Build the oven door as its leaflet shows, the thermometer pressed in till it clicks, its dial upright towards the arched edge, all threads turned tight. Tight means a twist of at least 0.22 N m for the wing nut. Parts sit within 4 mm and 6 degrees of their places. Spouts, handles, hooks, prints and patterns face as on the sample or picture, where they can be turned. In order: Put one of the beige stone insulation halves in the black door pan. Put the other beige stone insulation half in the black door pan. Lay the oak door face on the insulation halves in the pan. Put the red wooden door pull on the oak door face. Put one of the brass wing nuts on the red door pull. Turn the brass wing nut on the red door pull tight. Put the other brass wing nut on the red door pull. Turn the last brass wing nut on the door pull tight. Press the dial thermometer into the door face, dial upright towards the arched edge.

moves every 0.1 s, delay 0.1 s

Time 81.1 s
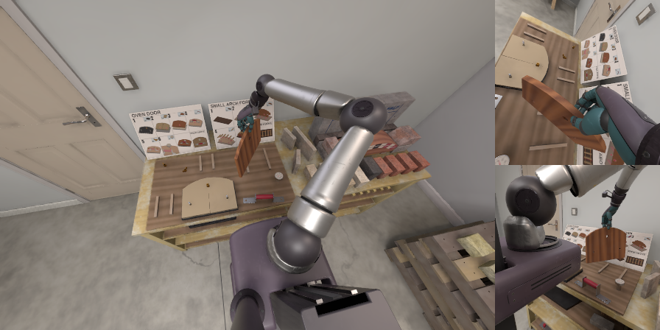C556 R502642398523597494406524526010t517543624i520570625m504567625r488565621l472566609e573567331

R467481449500518500500
R467485448499519500500
R466489447499519500500
R466492447499519500500e472462468
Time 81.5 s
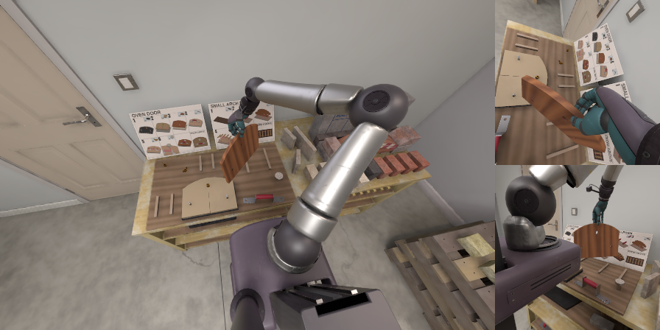C556 R492636383522597489413524543010t516543623i520570625m504567625r488565621l472566609e568553321

R466495446500519500500t497527485r501495498
R466498446500519501500
R467501446500519501500
R467503447500519501500
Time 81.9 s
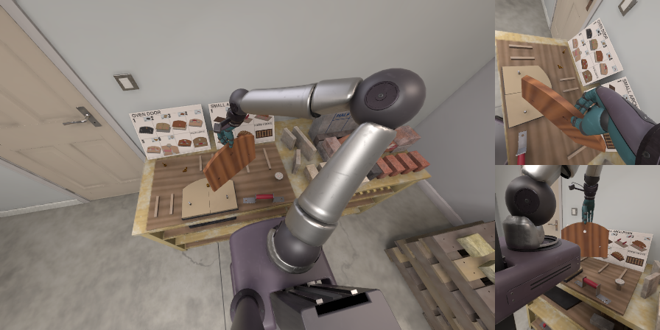C556 R481635366519597485424524560010t516543623i520569625m504567625r488564621l472566609e558541311

R467506447500519500500
R467508448500519500500
R468512448500518500500
R469515450500518501500
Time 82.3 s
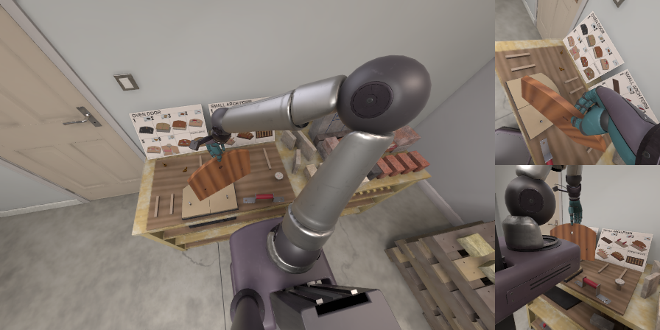C556 R470637350515597481438524574010t516543623i520569625m504567625r488564621l472566609e545532300

R471519452500517501500
R473521455500516501500
R476522460500514501500
R480522465500512500500e471505512
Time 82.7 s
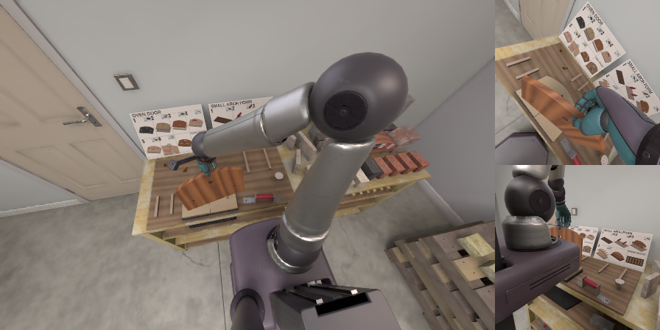C556 R460643335511597479452524585010t516543623i520569625m504567625r488564621l472566609e533530295

R484520472500510500500e474506514
R487518478500508500500e477507513
R491514484500506501500e482507510
R494511489500504501500e486505507
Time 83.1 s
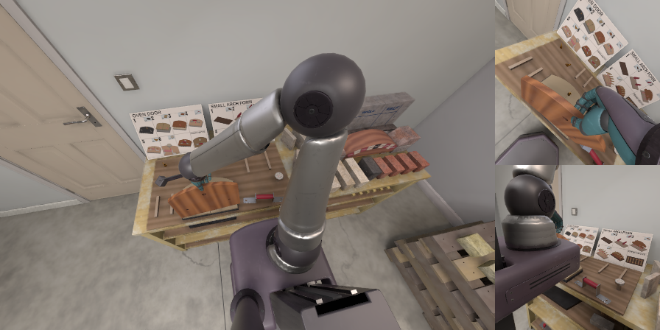C556 R454651325509597478463524590010t516543623i520569625m504567625r488564621l472566609e525532299

R498508493e490504506
R500506496500501500500e493504505
R501503498
R501501499
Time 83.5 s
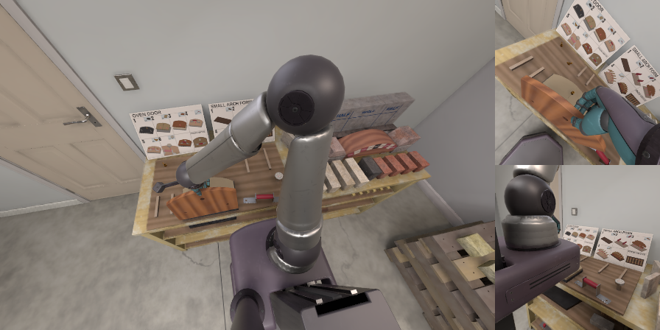C556 R453655322507597477466524591010t516543623i520569625m504567625r488564621l472566609e521533301

hold
hold
hold
hold
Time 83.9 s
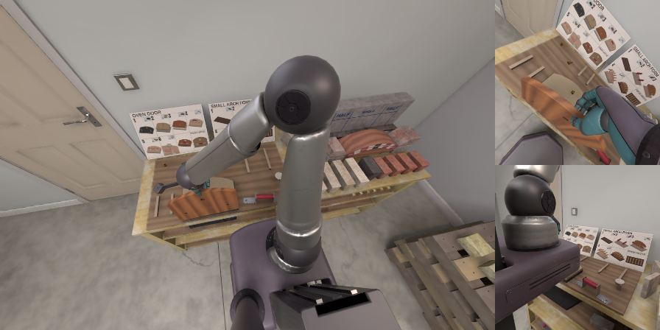C556 R452656322508597477466524591010t516543623i520569625m504567625r488564621l472566609e520533302

hold
hold
R502497500
hold
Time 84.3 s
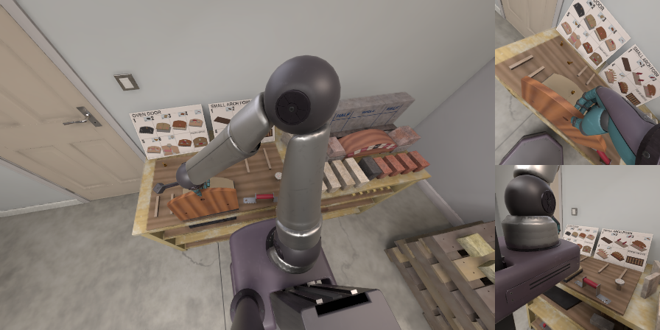C556 R452656322508597477466524591010t516543623i520569625m504567625r488564621l472566609e520533302

hold
hold
hold
R501499500500501500500
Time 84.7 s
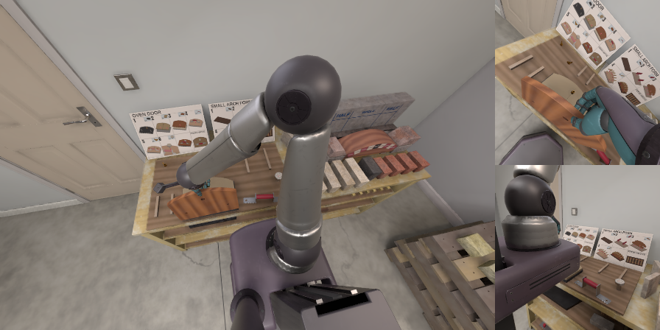C556 R453656322508597477466524591010t516543623i520569625m504567625r488564621l472566609e520533302

R501500501t497527486i501484496r500494498
R501502502500502501500
R501503502500502501500
R501505501
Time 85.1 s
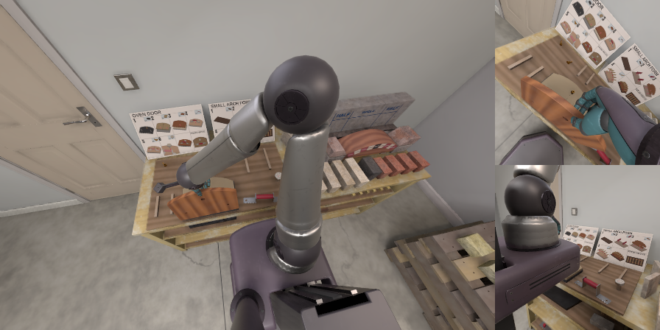C556 R453656323507597477467524591011t515543624i522569625m504567625r488564621l472566609e520534302

R501506502
R500506509497500500500
R498505519494500499500
R495506530490500499500
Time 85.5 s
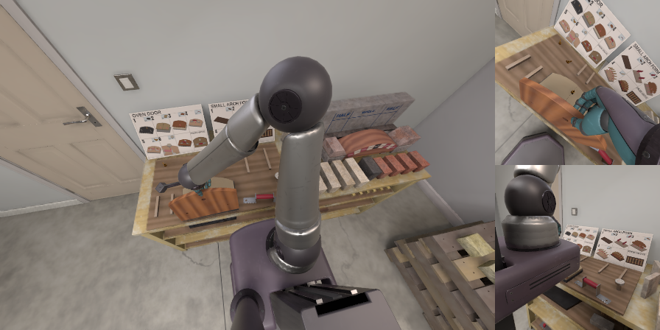C556 R452658324507597477468524591011t515542624i522568625m504567625r488564621l472566609e518535304

R494508537487501498500
R494511541485501498500
R494513542484501498500
R494515541484500498500e510542555
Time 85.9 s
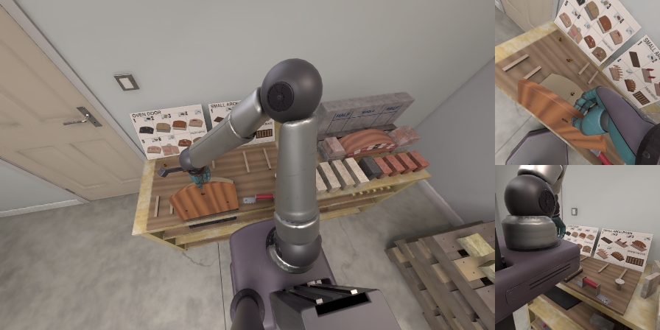C556 R450660334508593465469536588010t515542624i522568625m504567625r488565621l472566609e520541316

R494518540484500498500
R495520539483500498500
R495522539482500498500t499527486i499486496m500490497r501493497
R494525537480501497500
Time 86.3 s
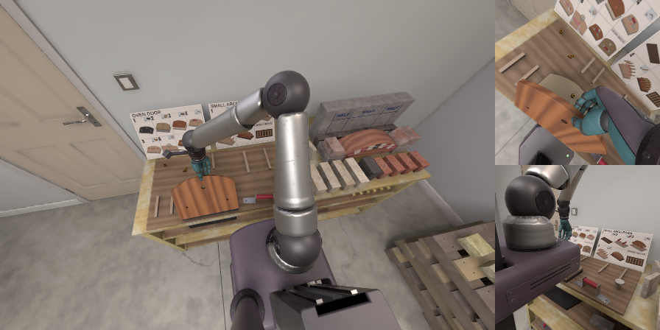C556 R448665346510585449470552580010t515543624i522569625m504567625r488565621l472566609e523554332

R494527536479500497500
R495530534479500496500
R495531530479500496500
R497527523483500497500i499484495m501489495r501493497
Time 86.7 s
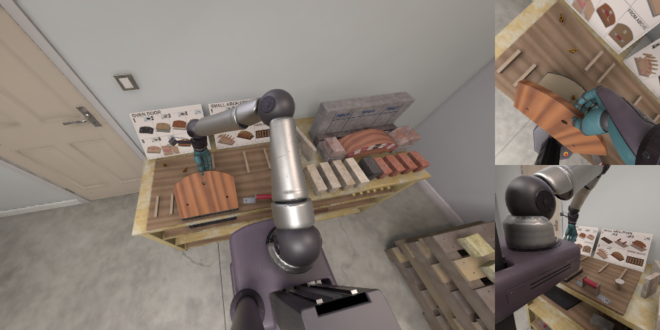C556 R446673357513571431473569567010t515543623i522569625m503567625r488565621l472566609e521573345

R498520515487500498500
R500512508493500499500
R500506503496500499500
R501502501
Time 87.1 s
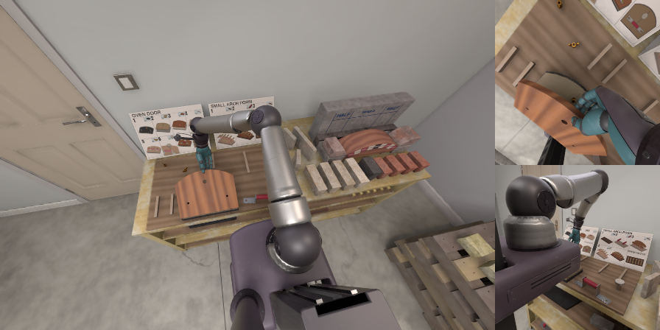C556 R445680363515558420475580554010t515543623i521569625m504567625r488565620l472566609e516588351

hold
hold
hold
R501501500500500500500
R500503502498501500500
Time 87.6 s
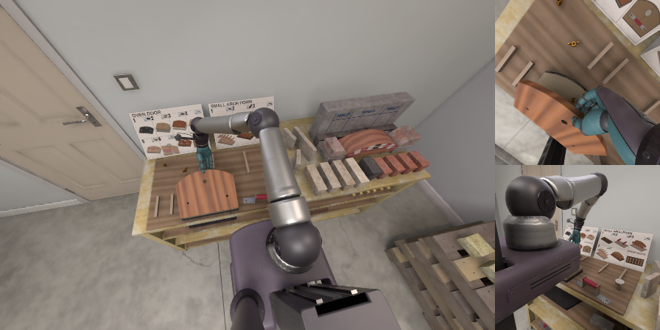C556 R445681364515557419475581553010t515543623i521569625m504567625r488565620l472566609e515590351

R499507505496501499500e496519503
R499511507494501499500
R499514508493500499500t500526487r500494497
R499515508492500498500
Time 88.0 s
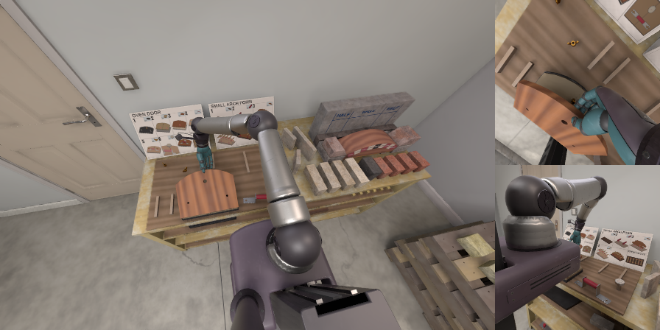C556 R444683365515554417476584550010t514543623i521569625m504567625r488565620l472566609e514594352

R499516508492500498500
R500515507492500498500
R500514506492500499500
R501511505494500499500
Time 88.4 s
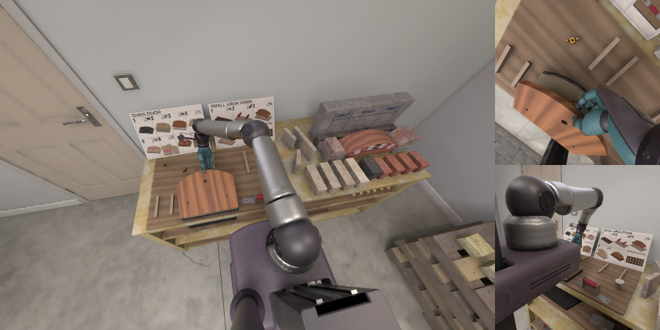C556 R443688368516545412478588542010t514543623i521569625m504567625r488565620l472566609e509604352

R501507503
R501503501498500500500
hold
hold
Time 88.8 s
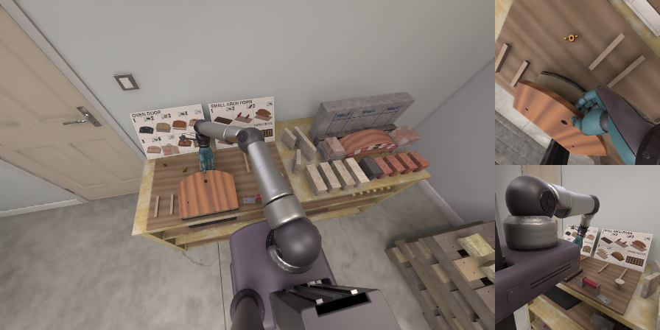C556 R443691369516540410479591536010t515543623i521569625m504567625r488565620l472566609e505611352

hold
hold
R501500499502501498500t500514494i500492498m500494498r500497499
R501502498503502496500t501500500i500499500m500499500r500499500
R501506497505503493500t500498500i500502500m500502500r500502500l500502500
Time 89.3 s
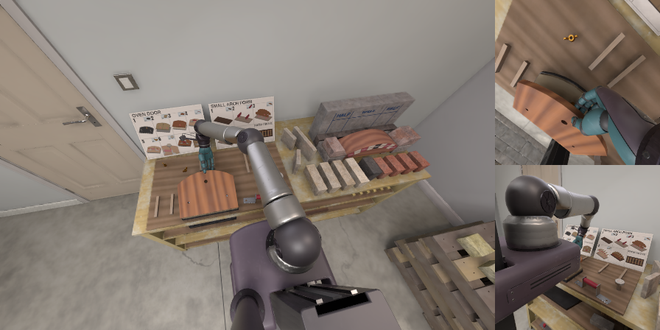C556 R443691369516540410480591537011t515543623i521570625m504568625r488566620l472566609e505612352

R502510495507503491500t500496500i500504500m500504500r500503500l500505500
R502512495509503492500t500483500i500510499m500510499r500510500l500511500
R502513495511503495500t500479501i500513500m500512500r500514501l500509500
R502513496512502498500m501510500r500512501
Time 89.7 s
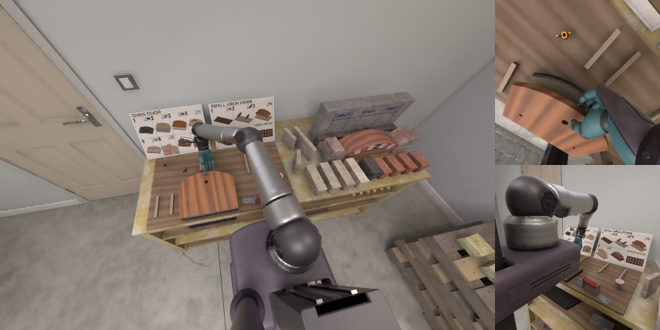C556 R444694369517545412489589544029t515533624i521577625m504576625r487576620l472574609e504610351

R502513496513501501500i500501500m501507499r500509501
R502513497513500502500i500493500
R502513497514500502500i500491500m500500499r500501500
R502513497513500502500t500499500i500491500m500497501r500494500
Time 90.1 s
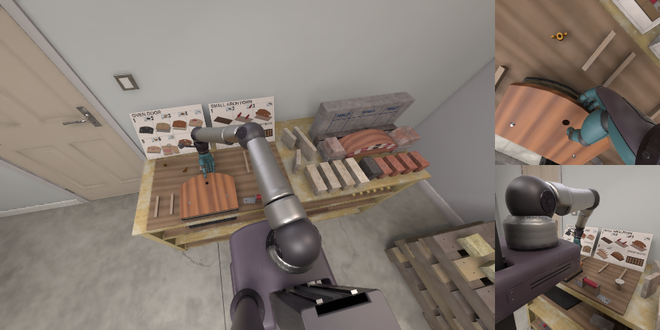C556 R444700368516556419489583555049t515520624i521583625m504585624r487587622l472577609e505604351

R501513497513500502500i499491500m500493501r500490500
R500510501511500503500m500490501r500489500
R500507504509500502500i499493499
R499504509507500502500i500494499r500495500e501502501
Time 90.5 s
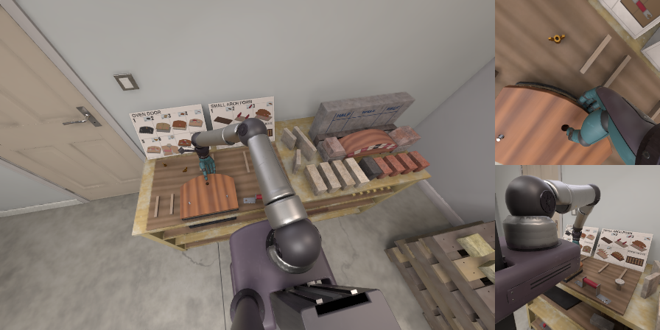C556 R444704368515567427488574566042t515520624i521576626m504577625r487578622l472577609e506600351

R499501513505500501500e500504500
R498499514505500501500r500497500
R498495515505500501500i500498500
R498484512506500501500i500498500r500500499
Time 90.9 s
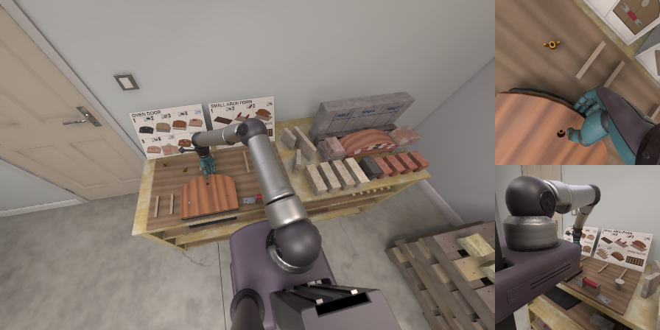C556 R443705372514571431487570570039t515519624i521573625m504575626r487574622l472577609e507600351

R499474510507500502500i500501500r500501500
R500471507506500502500i500502500
R501475504505500501500
R501484502
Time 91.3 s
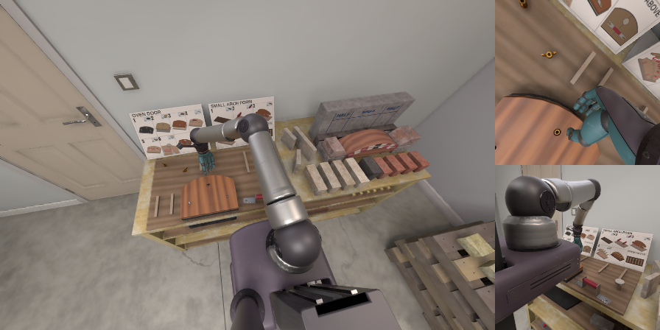C556 R442698376513576436485565574040t515519624i521573625m504575626r487575622l472577609e507594350

hold
hold
hold
hold
R501484499
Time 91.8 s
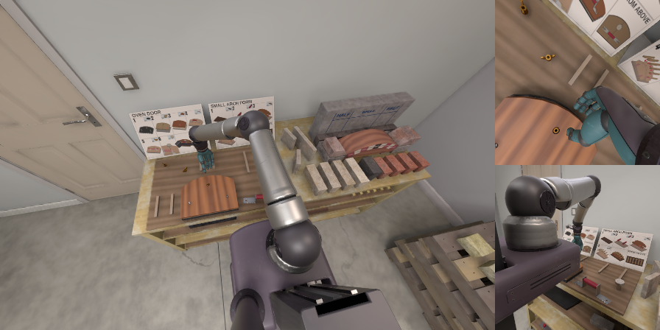C556 R442696376513577437486564576040t515519624i521574625m504575626r487575622l472577609e507591349

R501472499
R501471500
hold
hold
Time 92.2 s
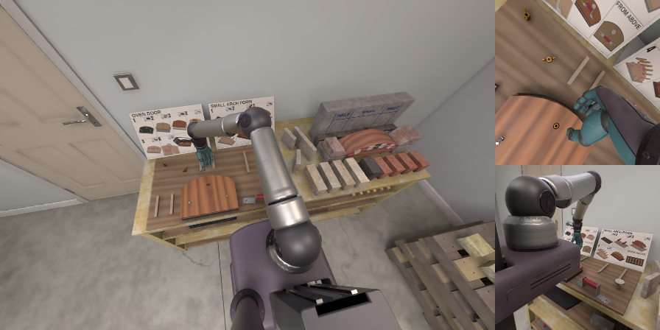C556 R442689377513577438486564576040t515519624i521574625m504575626r487575622l472577609e508587349

hold
R501498499
hold
B499500500
B492500500
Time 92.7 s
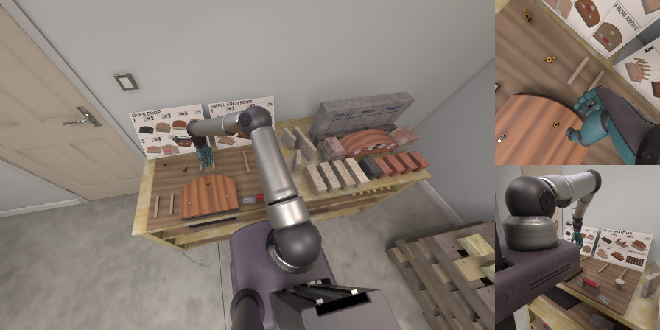C556 R442688376513577437486564576040t515519624i521574625m504575626r487575622l472577609e509586348

B479498500
B463496499
B450495499
B442495498
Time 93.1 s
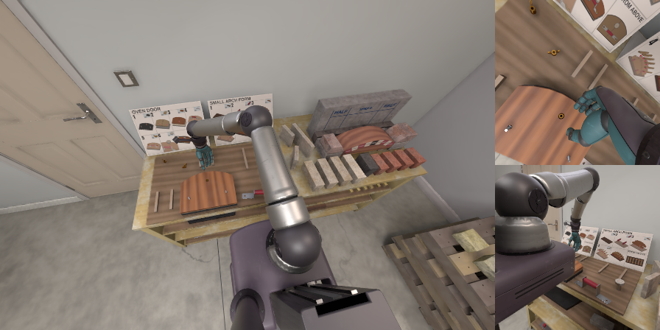C556 R442688375513577437486564576040t515519624i521574625m504575626r487575622l472577609e508585349

B440495499
B443495499
B451495499
B462496499
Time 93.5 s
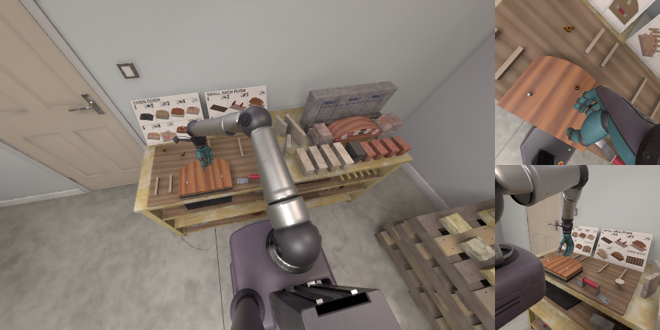C556 R442688377513577438486564576040t515519624i521574625m504575626r487575622l472577609e508586352

B476498499
hold
hold
hold
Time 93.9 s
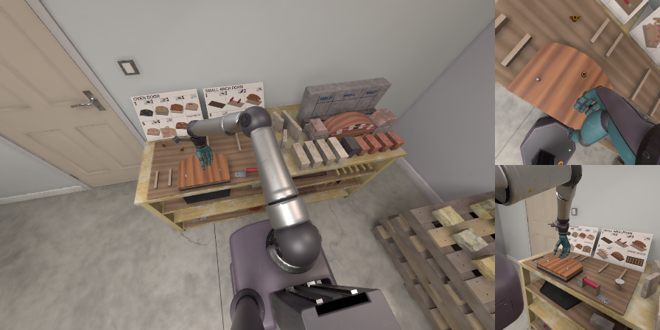C556 R442688377513577438486564576040t515519624i521574625m504575626r487575622l472577609e508586349

hold
hold
hold
hold
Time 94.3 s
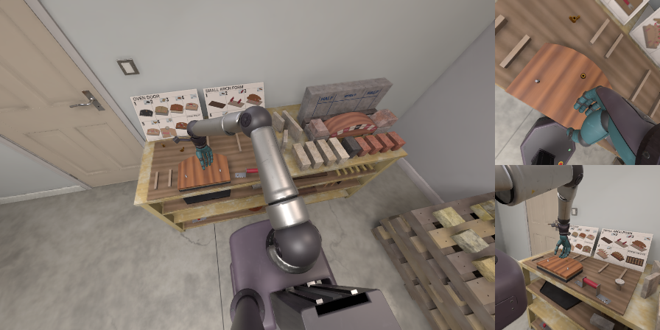C556 R442688376513577437486564576040t515519624i521574625m504575626r487575622l472577609e508586348

hold
R508491499500490499500t500495500i500505500m500505500r500505500l500505500
R515483497500479498500
R523479497501468497500
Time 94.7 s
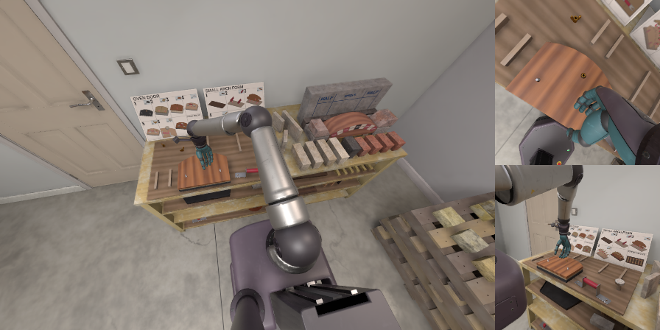C556 R443687376516577438483564575045t515517624i521576625m504577626r487577622l472580609e509586348

R527482495500462496500
R528486495501460496500
R529490494500459495500e513492500
R530492495500459495500
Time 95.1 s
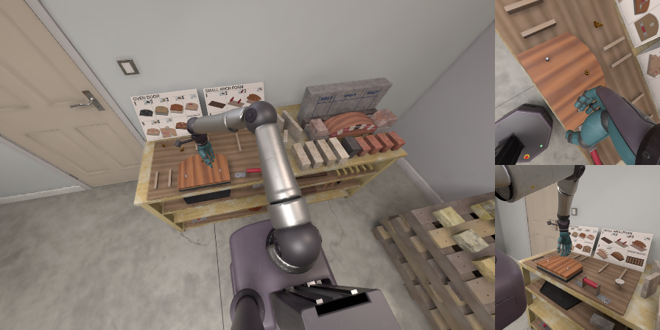C556 R452682376542576450457565563049t515515624i521579625m504580626r487579622l472582609e512581347

R531494494500458495500
R531496494500458496500
R531498493501458496500
R531499493501458496500e518490499
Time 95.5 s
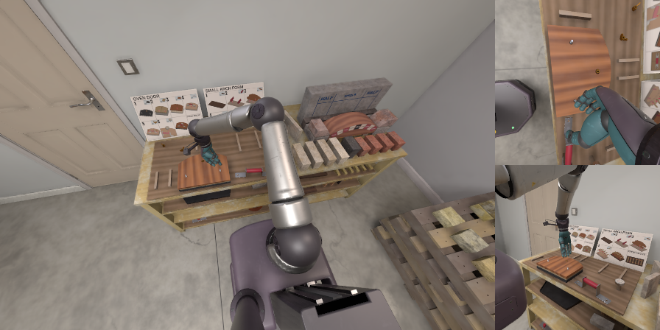C556 R462680375563574475437567539049t515515624i521579625m504580626r487579622l472582609e516578347

R532501493500459495500
R532501493500459495500
R533502493500459495500
R534503493500458496500
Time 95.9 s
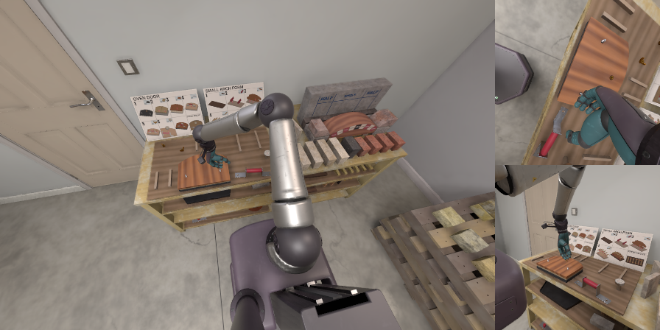C556 R472680374571570506430571508049t515515624i521579625m504580626r487579622l472582609e522574346

R535504493500458496500e525489496
R535506493500458496500e527490496
R535506493501459496500e527491495
R535507493501459496500e527491495
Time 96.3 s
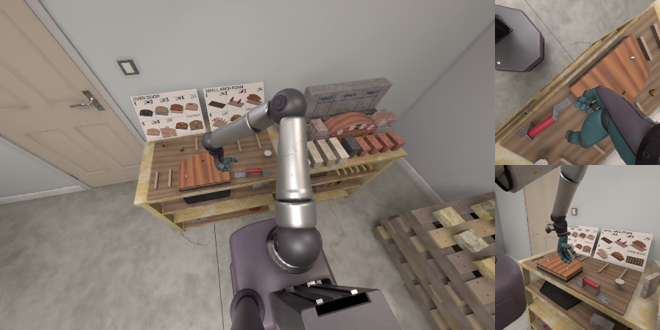C556 R482682374564567538437574477049t515515624i521579625m504580626r487579622l472582609e529570345

R536508493501459495500
R537509494500459495500
R537511494500458495500
R537512495500458496500e531495493
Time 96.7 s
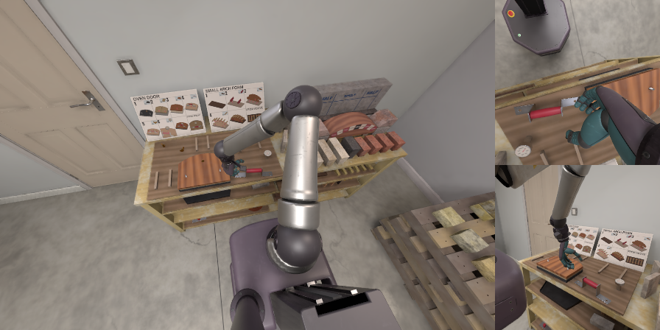C556 R492685373544564563456577453050t515515624i521579625m504580626r487579622l472582609e538567343

R538514495500458496500e532496492
R538516495500459496500e533499493
R539519496500461496500e531501494
R538524496500469496500e528508498
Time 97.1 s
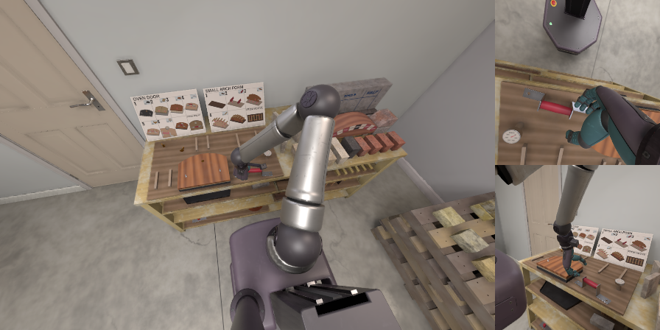C556 R503689373515562577485578440050t515515624i521579625m504580626r487579622l472582609e547565341

R535529496500479498500
R527525497500488499500
R517518498
R509509499500497500500
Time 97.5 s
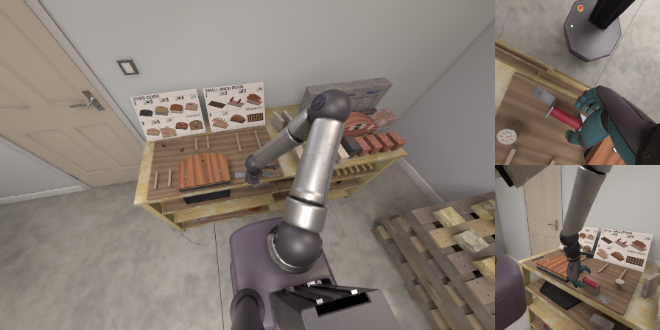C556 R512697372497562579502579438050t515515624i521579625m504580626r487579622l472582609e555568341

hold
hold
hold
hold
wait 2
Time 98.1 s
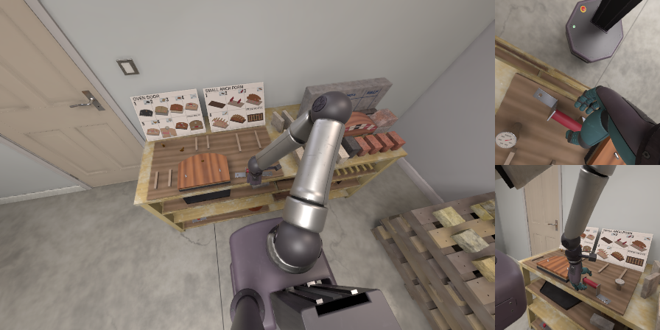C556 R514699372496562578503579438050t515515624i521579625m504580626r487579622l472582609e557570341

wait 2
R499502501
R499504504
R499509508
R499513511501500499500
R498516514
